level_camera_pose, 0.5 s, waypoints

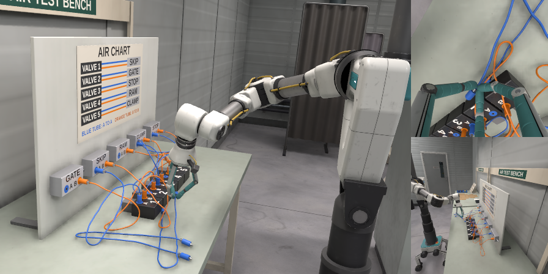R -63 527 1190, -13 95 28, -99 -13 -2, 0, tips 0 -11 199, 1 1 199, -5 4 197. Base. Camera 607, 2 26 97, 100 -7 0
R484632547487595528401487498000t500500500i500500500m500500500 B500500500

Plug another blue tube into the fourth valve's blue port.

R484631547487595528401487498000t500506498i491494496m504497499
